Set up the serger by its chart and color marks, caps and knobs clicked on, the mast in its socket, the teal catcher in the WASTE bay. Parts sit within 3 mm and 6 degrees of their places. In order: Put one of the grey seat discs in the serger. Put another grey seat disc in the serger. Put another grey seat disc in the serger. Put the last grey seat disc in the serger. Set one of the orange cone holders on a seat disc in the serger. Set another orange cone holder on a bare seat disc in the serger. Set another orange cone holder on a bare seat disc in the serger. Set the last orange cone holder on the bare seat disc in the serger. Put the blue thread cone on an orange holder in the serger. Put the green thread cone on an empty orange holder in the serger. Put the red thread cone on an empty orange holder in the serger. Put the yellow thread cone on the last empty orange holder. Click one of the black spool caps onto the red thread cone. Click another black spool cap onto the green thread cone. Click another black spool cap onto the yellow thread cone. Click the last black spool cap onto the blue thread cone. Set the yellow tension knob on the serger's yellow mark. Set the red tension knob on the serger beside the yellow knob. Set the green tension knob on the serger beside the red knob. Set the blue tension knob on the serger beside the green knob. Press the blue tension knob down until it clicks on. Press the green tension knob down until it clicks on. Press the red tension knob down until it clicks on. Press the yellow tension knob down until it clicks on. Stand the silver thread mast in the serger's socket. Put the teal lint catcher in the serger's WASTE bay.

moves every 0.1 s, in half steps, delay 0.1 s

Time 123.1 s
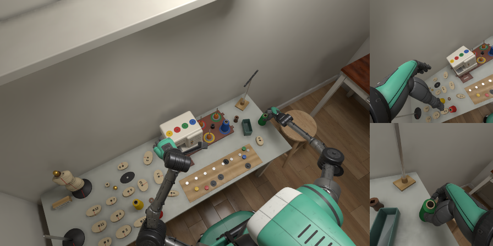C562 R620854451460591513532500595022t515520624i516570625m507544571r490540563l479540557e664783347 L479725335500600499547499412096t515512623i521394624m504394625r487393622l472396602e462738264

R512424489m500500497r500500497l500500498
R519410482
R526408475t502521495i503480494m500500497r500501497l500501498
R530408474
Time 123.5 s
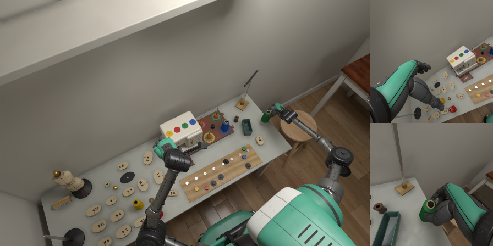C562 R621842450460591513532500595022t515521624i514570626m507544567r490540560l479540554e671775345 L479725335500600499547499412096t515512623i521394624m504394625r487393622l472396602e462738264

R532408473m500500497l500501498
R532410473m500501498r499501498l500501498
R535414473
R530426477
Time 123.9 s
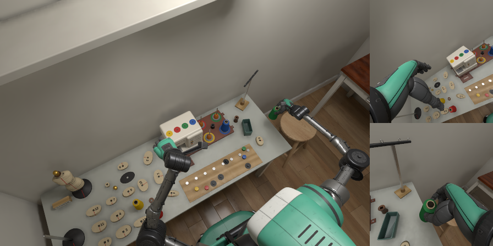C562 R628822444460591514532500595022t515521624i514570625m507544564r490541557l478541552e680765338 L479725335500600499547499412096t515512623i521394624m504394625r487393622l472396602e462738264

R523442481m500500499r500502499
R514464489
R506486497499500501500
R500498500
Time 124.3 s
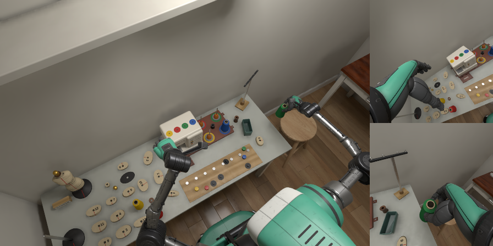C562 R634807440460591513531500595022t515521624i514570625m507545563r490543556l478542551e684760333 L479724335500600499547499412096t515512623i521394624m504394625r487393622l472396602e462738264

hold
hold
B502502504
B506507515
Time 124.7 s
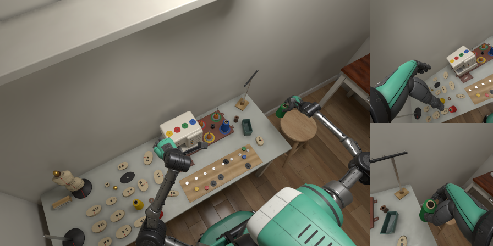C562 R634807440460591513532501595022t515521624i514570625m507545563r490543556l478542551e684760333 L479725335500600499547499412096t515512623i521394624m504394625r487393622l472396602e462738264

R497498500 B511515532
B517524547
B521530559
B523533566
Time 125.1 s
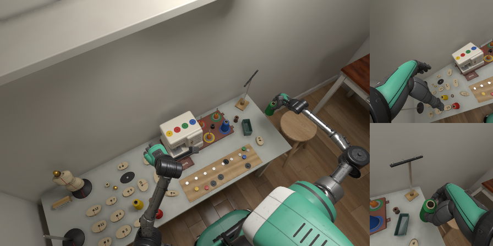C562 R618808444458590510525501597022t515521624i514570625m507545563r490543556l478542551e670760343 L471724329499600499553500415096t515512623i521394624m504394625r487393622l472396602e455738254

B523534569
B522533566
B520529559
B516523548
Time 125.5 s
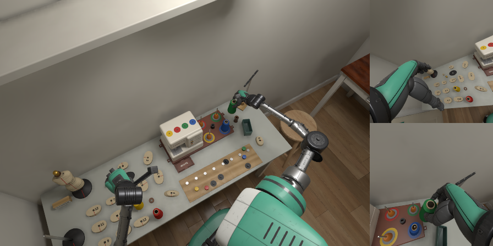C562 R555807448458591501503501600022t515521624i514570625m507545563r490543556l478542551e634760360 L436725304500600499570499429096t515512623i521394624m504394625r487393622l472396602e440738231

B511516533
B506508517
hold
hold
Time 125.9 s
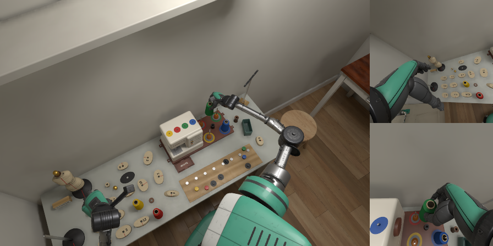C562 R525807445458591497493500600022t515521624i514570625m507545563r490543556l478542551e613760366 L422725289501600500578499437096t515512623i521394624m504394625r487393622l472396602e435738217

hold
hold
hold
hold
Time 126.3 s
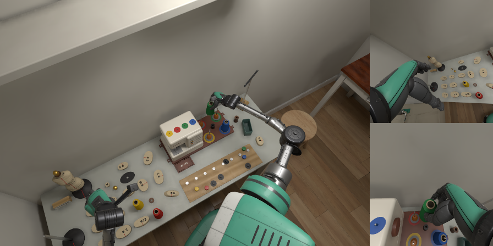C562 R527807446458591496493501600022t515521624i514570625m507545563r490543556l478542551e614760366 L424724290500600499578499437096t515512623i521394624m504394625r487393622l472396602e435738217

hold
hold
Rt501521495
hold
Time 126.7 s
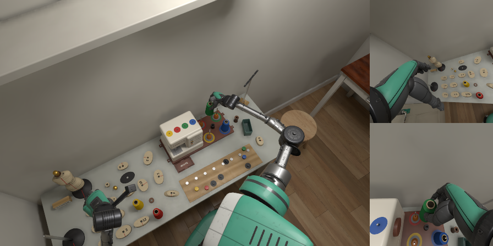C562 R526807445458591496493501600022t515521624i514570625m507545563r490543556l478542551e614760366 L423725290500600499578499437096t515512623i521394624m504394625r487393622l472396602e435738217

R507500507
R518502519
R532508536
R544512549
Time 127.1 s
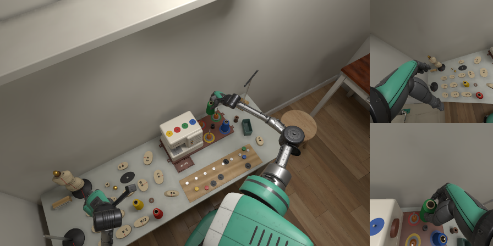C562 R528808447458591496493501600022t514521624i514570625m507545563r490543556l478542551e614760366 L423725290500600499578499437096t515512623i521394624m504394625r487393622l472396602e435738217

R545522554500498500500
R541532549
R529536536
R518534519
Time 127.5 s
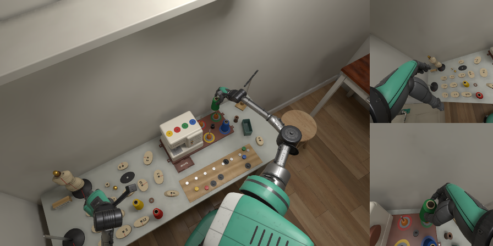C562 R537813458458591496492501600022t514521624i514570625m507545563r490543556l478542551e611762368 L423724290500600499578499437096t515512623i521394624m504394625r487393622l472396602e435738217

R507522507
hold
hold
R507512502501500501500
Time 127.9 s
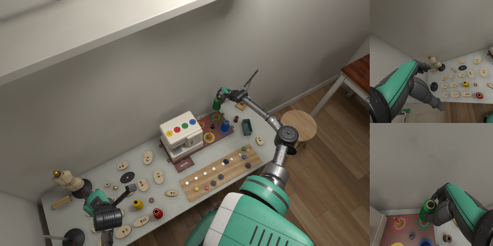C562 R539818461458591496492501600022t514521624i514570625m507545563r490543556l478542551e610764368 L423725290500600499578499437096t515512623i521394624m504394625r487393622l472396602e435738217

R511530503
R508546503501500501500
R501558501
R500568500
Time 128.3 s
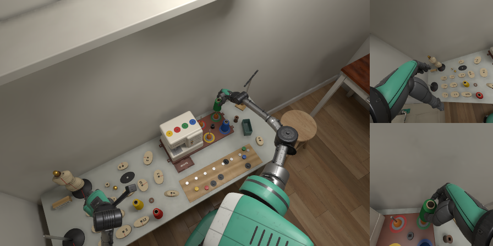C562 R540824462457590497492500600022t514521624i514570625m507545563r490543556l478542551e609765368 L423724290500600499578499437096t515512623i521394624m504394625r487393622l472396602e435738217

R499572499
R501564499
R501550499
R499538499
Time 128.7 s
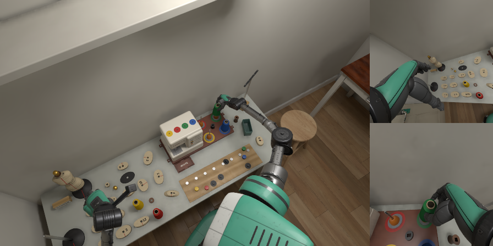C562 R540839462457590497492500600022t514521624i514570625m507545563r490543556l478542551e606771369 L423725290500600499578499437096t515512623i521394624m504394625r487393622l472396602e435738217

R500534500
R500532500
R500526500
R499516499
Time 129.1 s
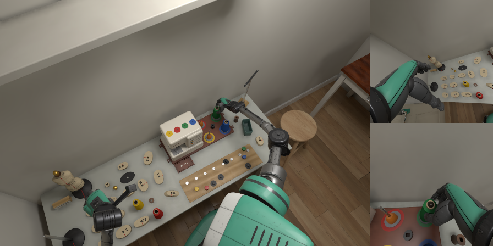C562 R540846462457590497492500600022t514521624i514570625m507545563r490543556l478542551e603774370 L423724290500600499578499437096t515512623i521394624m504394625r487393622l472396602e435738217

hold
hold
hold
hold
hold
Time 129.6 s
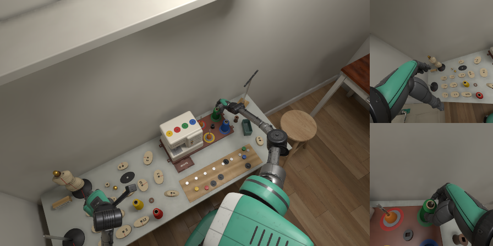C562 R540849462457590497492500600022t514521624i514570625m507545563r490543556l478542551e603776370 L423725290500600499578499437096t515512623i521394624m504394625r487393622l472396602e435738217

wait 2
Rt501511498i502490498
Rt501500500i500499500
Rt500499500i500501500
Rt500498500i500501500
Rt500498500i500502500
Rt500498500i500502500
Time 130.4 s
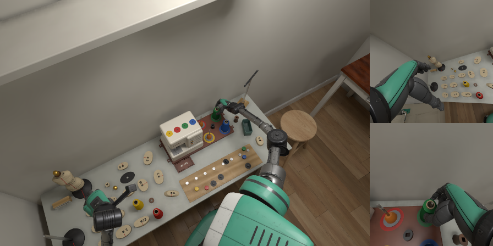C562 R540849462457590497492500600025t514518624i514572626m507545563r490543556l478542551e603776370 L423725290500600499578499437096t515512623i521394624m504394625r487393622l472396602e435738217

Rt500493500i500509500m500499504r500499504l500499503
Ri500509500m500499506r500499503
Ri501507500m500500506r500498506l501498506
Rt501499500m499500506r500499504l500499503
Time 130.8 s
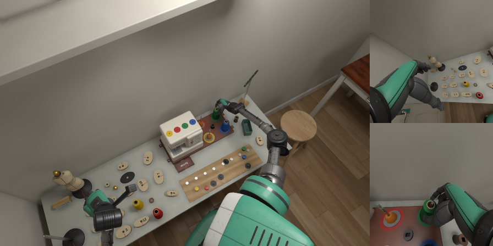C562 R540849462457590497492500600034t514513624i514580626m507544566r490542558l478541553e603776370 L423725290500600499578499437096t515512623i521394624m504394625r487393622l472396602e435738217

Rm499500506r500500504l500500503
Rr500500503l500500502
R503490500m500500502
R513470502r500500502
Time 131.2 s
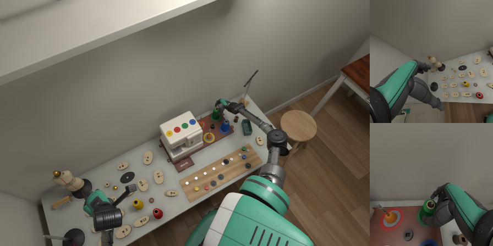C562 R540849462457590497492500600037t515511624i515582626m506544573r490541563l478540557e603776370 L423725290500600499578499437096t515512623i521394624m504394625r487393622l472396602e435738217

R516452499r500500502l501500501
R510444490r500499501
R489436477500496500500r500499501
R467428462500492500500l500499501
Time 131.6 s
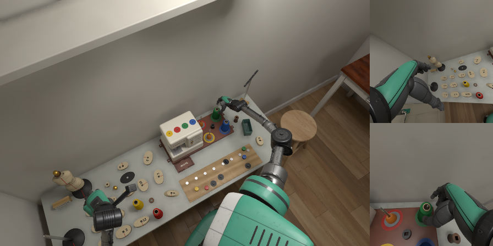C562 R542840461457590497492499600037t515512624i515582626m506544574r490541566l479540559e607770369 L423725290500600499578499437096t515512623i521394624m504394625r487393622l472396602e435738217

R448426450499488501500
R438432440499484501500
R437440433499482499500
R437446430499482499500
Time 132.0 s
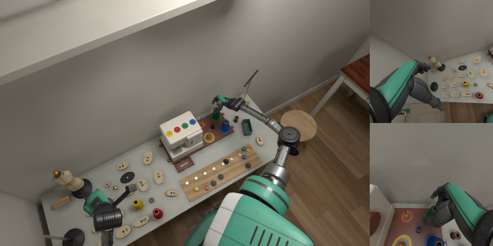C562 R533825451457590494484499599037t515512624i515582626m506544574r490540566l479539560e612763367 L423725290500600499578499437096t515512623i521394624m504394625r487393622l472396602e435738217

R435450429499482501500
R436456423499480501500
R436460420500480500500
R436466418500480500500
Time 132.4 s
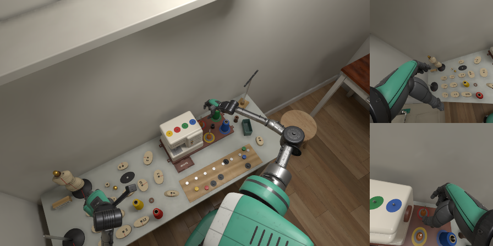C562 R519814435459590488471499596037t515512624i515582626m506544574r490540566l479539560e614760366 L423725290500600499578499437096t515512623i521394624m504394625r487393622l472396602e435738217

R439470415499480501500
R440476413497482500500
R440482411499482499500
R440488408500482500500
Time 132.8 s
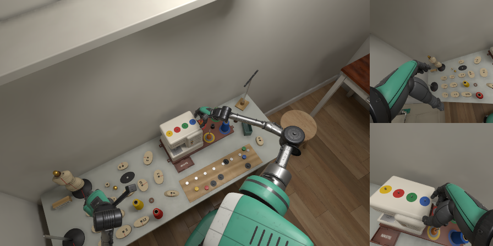C562 R506807416461590482458500591037t515512624i515582626m506544574r490540566l479539560e614760366 L423725290500600499578499437096t515512623i521394624m504394625r487393622l472396602e435738217

R442492406499484501500
R445494406499484501500e474512513
R446500405500484500500
R448504404500486500500
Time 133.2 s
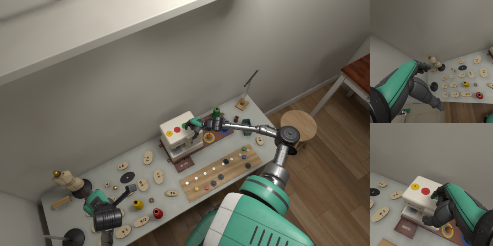C562 R494806396464590477447500585037t515512624i515582626m506544574r490540566l479539560e609763369 L423725290500600499578499437096t515512623i521394624m504394625r487393622l472396602e435738217

R449512402499488499500
R450514404500490500500
R452518405499490501500
R453522404499492501500
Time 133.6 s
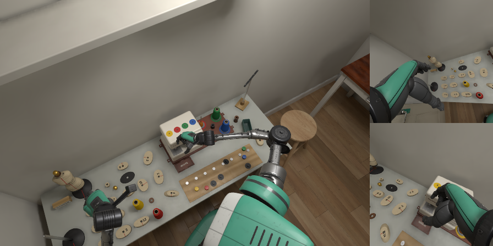C562 R483807375466591474439500579037t515512624i515582626m506544574r490540566l479539560e601769372 L423725290500600499578499437096t515512623i521394624m504394625r487393622l472396602e435738217

R455526403500492500500
R456528404500494500500e433542505
R456532404500496500500e429542501
R457534405500496500500
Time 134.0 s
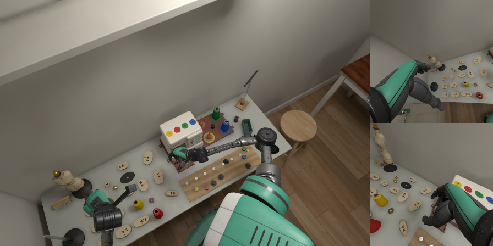C562 R474813354468590472435500576037t515512624i515582626m506544574r490540566l479539560e588779373 L423725290500600499578499437096t515512623i521394624m504394625r487393622l472396602e435738217

R459538407
R459542407500498500500
R459546410
R460548411e426546468
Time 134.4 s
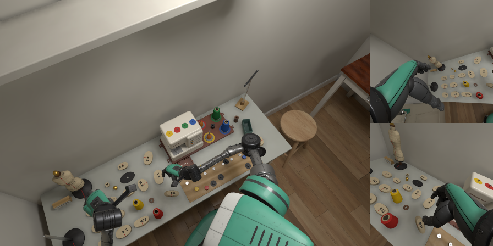C562 R465821333468590471433500574037t515512624i515582626m506544574r490540566l479539560e571790370 L423725290500600499578499437096t515512623i521394624m504394625r487393622l472396602e435738217

R461550413e429540463
R460552414e433540456
R464548427
R475540447
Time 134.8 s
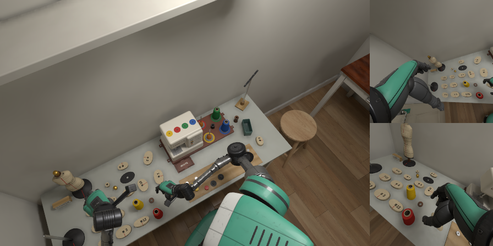C562 R456832314468590471433500574037t515512624i515582626m506544574r490540566l479539560e556799362 L423724290500600499578499437096t515512623i521394624m504394625r487393622l472396602e435737217

R485526470
R495512489
R500502497
hold
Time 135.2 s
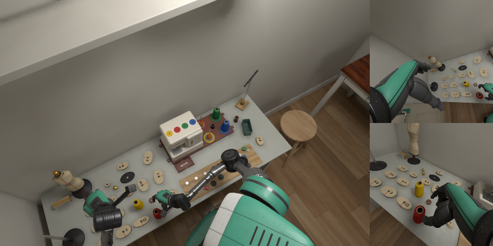C562 R452838306469591471433500574037t515512624i515582626m506544574r490540566l479539560e550803356 L423725290500600499578499437096t515512623i521394624m504394625r487393622l472396602e435737217

R500498500
R497510497
R496532490
R492548483
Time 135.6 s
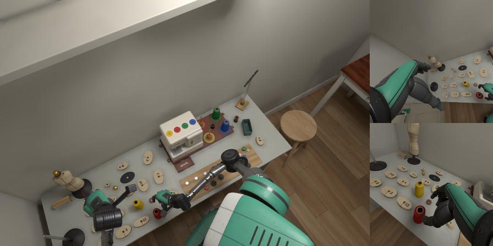C562 R452839306468590471433500574037t515512624i515582626m506544574r490540566l479539560e550804356 L423724290500600499578499437096t515512623i521394624m504394625r487393622l472396602e435737217

R488556481e491516481
R486554483
R486546485
R490532490
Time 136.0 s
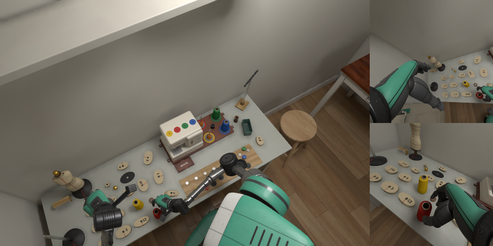C562 R449850302468590471433500574037t515512624i515582626m506544574r490540566l479539560e549807352 L423725290500600499578499437096t515512623i521394624m504394625r487393622l472396602e435738217

hold
hold
hold
hold
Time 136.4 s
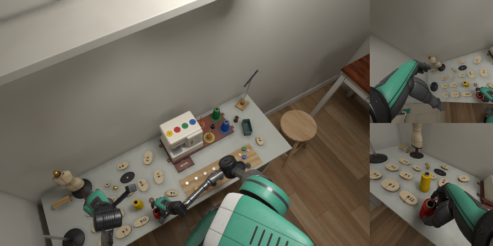C562 R448854301468590471433500574037t515512624i515582626m506544574r490540566l479539560e548809350 L423724290500600499578499437096t515512623i521394624m504394625r487393622l472396602e435738217

Rt500503500i500498500
Rt500508500i500492500
Rt500512500i500489500
Rt500511500i500488500
Rt500510500i500491500
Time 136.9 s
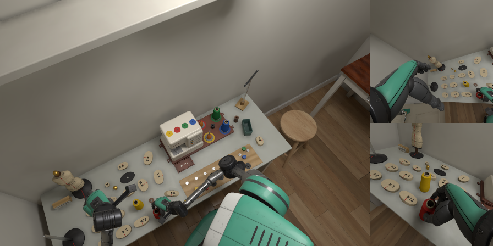C562 R448854301468590471433500574025t515520625i515574626m506544574r490540566l479539560e548809350 L423725290500600499578499437096t515512623i521394624m504394625r487393622l472396602e435738217

Rt500502499i500494498
Rt501510497i502487496m500500498r500500497l501501498
Rt501518495i502480494m500500497
R500496500t501520495i502481495m500500497r500500497l501500497
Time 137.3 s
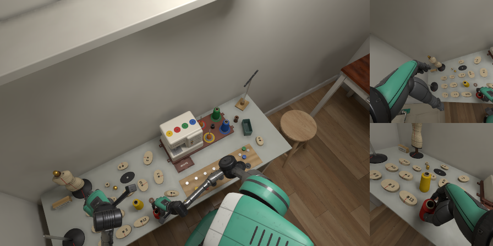C562 R448854301468590471433500575024t515519624i515572625m506544573r490540565l479539559e548809350 L423725290500600499578499437096t515512623i521394624m504394625r487393622l472396602e435738217

R500474500t501521495i502481495m500500497r500500497l500500497
R500448503t502521495m500500497r500500497
R501422513m500500497r500500497l500500498e491474522
R502404523m500500497r500500497l501501498e491464531
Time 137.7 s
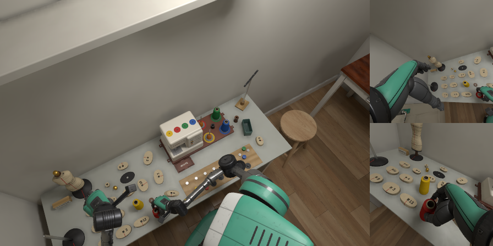C562 R448847302468590471433500574023t514520624i515571625m506544569r490540561l479540555e547808351 L423725290500600499578499437096t515512623i521394624m504394625r487393622l472396602e435738217

R507400540500502500500e500462535
R515406554m500500497r500501497l500501498e514462539
R526416566500502500500e531462542
R533426576500502500500e547462544
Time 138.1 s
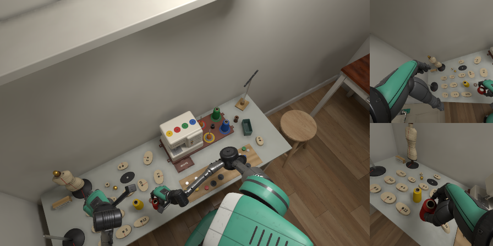C562 R451827311468590472434500575023t514520624i515571625m506544565r491540558l479541553e548800358 L423725290500600499578499437096t515512623i521394624m504394625r487393622l472396602e435738217

R542438582500504500500m500501498r499501499l500501498e558462544
R546446583
R550452585500504500500
R553458588r500502499
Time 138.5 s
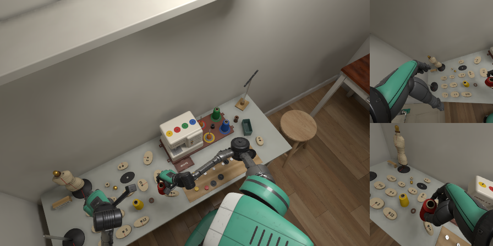C562 R460814329467590473436500577023t514520624i515571625m506545563r490541557l478542551e560792368 L423725290500600499578499437096t515512623i521394624m504394625r487393622l472396602e435738217

R556462588499504499500
R558464588
R558466588500504500500e592446512
R560468589501504499500
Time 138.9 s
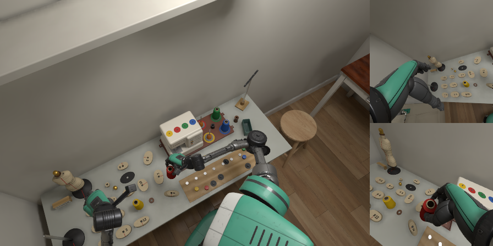C562 R472806348466590473438500578023t514520624i515571625m506545563r490543556l478542551e579784373 L423725290500600499578499437096t515512623i521394624m504394625r487393622l472396602e435738217

R560468589501504499500
R561470588500504500500
R561470588500504500500
R560472589500504500500
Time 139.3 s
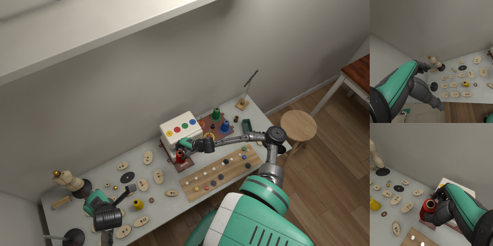C562 R485799368466590475440500580023t514520624i515571625m506545563r490543556l478542551e598772372 L423725290500600499578499437096t515512623i521394624m504394625r487393622l472396602e435738217

R560472589500504500500
R558472591500504500500
R558474591499504499500
R555474591499504499500
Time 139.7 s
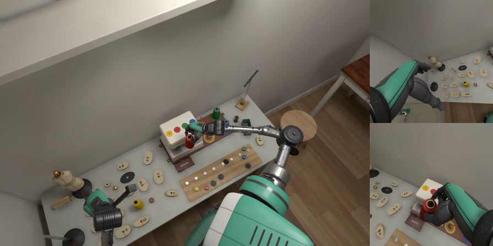C562 R497794387465590475443500582023t514520624i515571625m506545563r490543556l478542551e612760367 L423725290500600499578499437096t515512623i521394624m504394625r487393622l472396602e435738217

R554476592500504500500
R551476595501504499500
R550478596501506499500
R545482597
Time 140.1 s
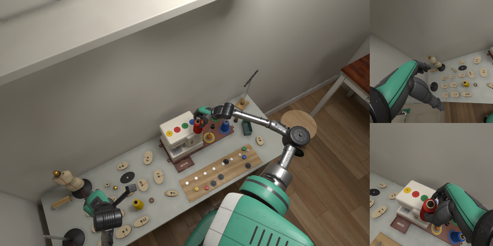C562 R508788408465590476445501583023t514520624i515571625m506545563r490543556l478542551e617756364 L423724290500600499578499437096t515512623i521394624m504394625r487393622l472396602e435738217

R538488602500504500500
R530496604
R517512602500504500500
R504532595e444536528
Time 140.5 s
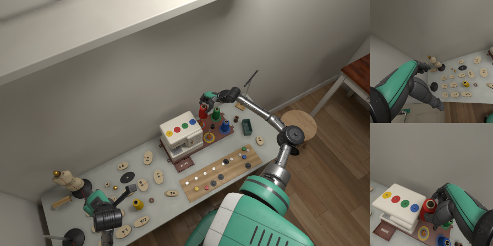C562 R516787430464590476447501585023t514520624i515571625m506545563r490543556l478542551e612759367 L423724290500600499578499437096t515512623i521394624m504394625r487393622l472396602e435738217

R491564575501504499500
R483586555
R484602532
R488600517
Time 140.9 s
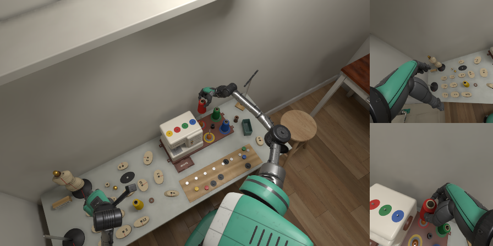C562 R514801445463590477448501586023t514520624i515571625m506545563r490543556l478542551e601767372 L423725290500600499578499437096t515512623i521394624m504394625r487393622l472396602e435738217

R491584505
R496560501
R499532499
hold
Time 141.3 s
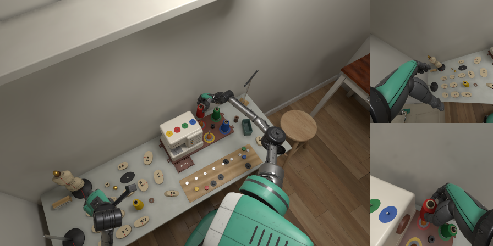C562 R512817447463590477449501586023t514520624i515571625m506545563r490543556l478542551e598773372 L423725290500600499578499437096t515512623i521394624m504394625r487393622l472396602e435738217

hold
hold
R504512499
R508530500
R507548499
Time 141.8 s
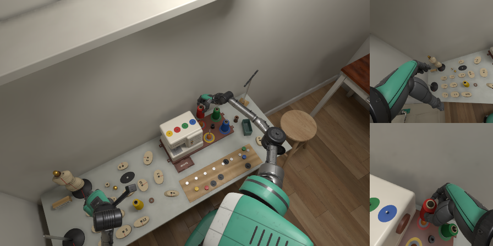C562 R512819447463590478449500586023t514520624i515571625m506545563r490543556l478542551e598774372 L423724290500600499578499437096t515512623i521394624m504394625r487393622l472396602e435738217

R501558499
R499568499
R499570499
R500560500
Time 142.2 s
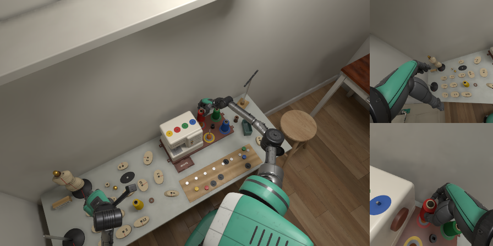C562 R513832446463590477449501586023t514520624i515571625m506545563r490543556l478542551e597778371 L423724290500600499578499437096t515512623i521394624m504394625r487393622l472396602e435738217

R500548500
R501538499
R500532497
R500530500
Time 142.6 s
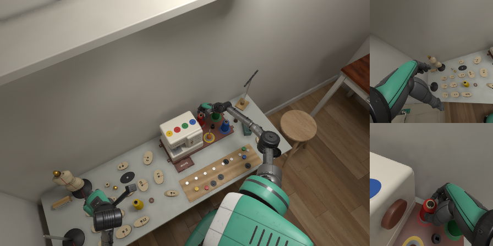C562 R513843446463590477449501586023t514520624i515571625m506545563r490543556l478542551e594783371 L423725290500600499578499437096t515512623i521394624m504394625r487393622l472396602e435738217

R499528499
R500516500
hold
hold
